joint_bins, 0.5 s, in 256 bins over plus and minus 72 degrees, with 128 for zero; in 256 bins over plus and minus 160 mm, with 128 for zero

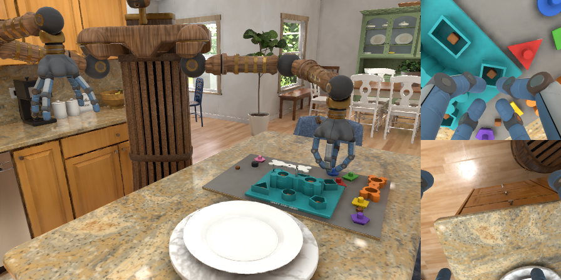R joints 47 104 -75 117 109 -96 -17, 569 -146 352, 0 0 -100, 0 100 0, 195, tips 0 -110 179, 109 0 179, 0 109 179, -109 0 179. L joints 91 90 -97 83 90 -83 -37, 525 787 118, 0 -1 -100, -87 50 0, 28, tips 0 24 179, 23 0 178, 0 -24 178, -24 0 179. Torso joints 406. Base. Camera 1531 427 543, -95 -7 -31, -7 100 -3

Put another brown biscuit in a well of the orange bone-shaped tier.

128 128 128 128 128 128 128 255 128 128 128 128 128 128 128 128 128 128 128 128 115 126 129 107 128 127 147 27 128 124 126 125 128 127 128 131 127 131 128 127 126 128 128 128
